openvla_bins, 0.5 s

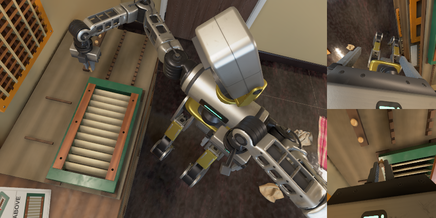R -330 -191 972, -12 45 89, 97 22 2, 16. L 179 148 700, -12 45 88, -75 -63 22, 110. Base. Camera 950, 12 -45 -89

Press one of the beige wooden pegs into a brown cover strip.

126 185 115 128 128 128 0 128 128 128 128 128 128 255 128 128 128
